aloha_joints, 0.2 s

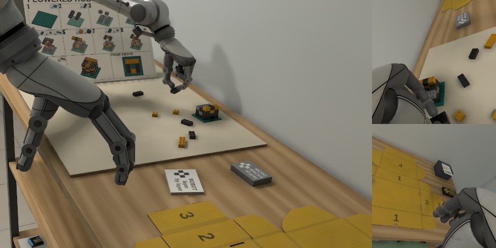R joints 61 110 -49 117 -86 61 -148, 493 -400 280, 0 0 -100, 100 0 0, 104, tips 9 -10 133, 25 112 135, 7 113 135, -11 113 131. L joints 41 90 -51 103 99 -40 -10, 607 496 78, -1 -3 -100, -87 49 -1, 2, tips 17 -37 123, 19 -62 124, 7 -47 70, -11 -45 61. Torso joints 670. Base. Camera 619 -997 598, 2 92 -39, 100 2 8
[0.711, 1.575, -0.888, 1.794, 1.735, -0.704, -0.177, 0.01, 0.017, -0.037, 0.123, 0.019, -0.062, 0.124, 0.007, -0.047, 0.070, -0.011, -0.045, 0.061, 1.073, 1.918, -0.850, 2.048, -1.504, 1.058, -2.581, 1.00, 0.009, -0.010, 0.133, 0.025, 0.112, 0.135, 0.007, 0.113, 0.135, -0.011, 0.113, 0.131, 0.670, 0.000, 0.000, 0.000]

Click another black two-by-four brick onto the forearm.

[0.709, 1.574, -0.948, 1.890, 1.309, -0.656, 0.443, 0.00, 0.018, -0.046, 0.119, 0.020, -0.054, 0.120, 0.007, -0.048, 0.068, -0.011, -0.045, 0.061, 1.072, 1.918, -0.851, 2.049, -1.506, 1.056, -2.580, 1.00, 0.009, -0.010, 0.133, 0.025, 0.112, 0.135, 0.007, 0.113, 0.135, -0.011, 0.113, 0.131, 0.670, 0.000, 0.000, 0.000]
